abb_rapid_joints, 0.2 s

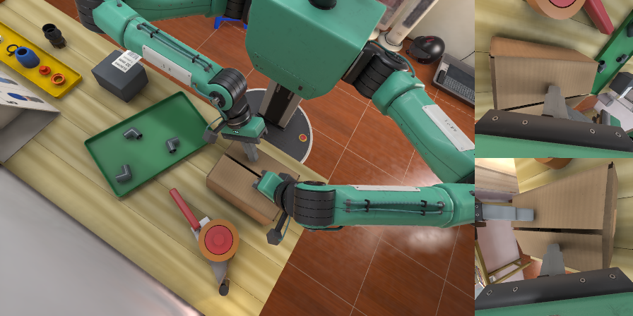R joints 104 27 -90 119 93 -54 92, 469 75 125, 13 58 -81, 9 -82 -57, 0. L joints 111 47 -102 105 129 -70 54, 533 128 127, -15 -49 -86, 8 -87 48, 0. Torso joints 449. Base. Camera 751 117 767, -37 -11 -92, -54 83 12
T_ROB_R: MoveAbsJ [103.6,27.4,-90.4,118.6,92.8,-54.3,92.0], vmax, fine, tool0;
T_ROB_R: g_MoveTo 0.0;
T_ROB_L: MoveAbsJ [111.1,46.8,-102.5,105.1,129.2,-70.2,54.4], vmax, fine, tool0;
T_ROB_L: g_MoveTo 0.0;
Set_torso [448.7];
Set_base [0.0,0.0,0.0];

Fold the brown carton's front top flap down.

T_ROB_R: MoveAbsJ [107.1,27.7,-87.2,117.3,98.0,-57.7,90.3], vmax, fine, tool0;
T_ROB_R: g_MoveTo 26.0;
T_ROB_L: MoveAbsJ [113.2,45.8,-100.0,102.8,131.7,-74.1,55.0], vmax, fine, tool0;
T_ROB_L: g_MoveTo 15.0;
Set_base [-0.1,-0.2,0.0];
